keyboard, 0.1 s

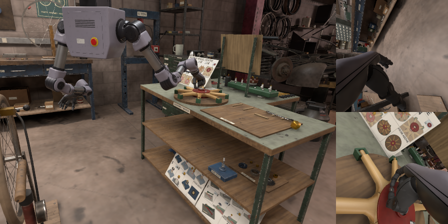R 247 371 1619, 8 99 -12, 61 5 79, 5, tips 16 32 108, 22 61 109, 5 43 74, -11 40 66, -27 38 59. L -768 565 1594, -18 85 -49, 85 -13 -52, 96, tips 15 12 123, 26 -105 124, 5 -106 125, -16 -106 122, -40 -102 103. Base. Camera 1232, 1 33 94, 100 -4 0

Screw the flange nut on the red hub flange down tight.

R> k1 q11 j1
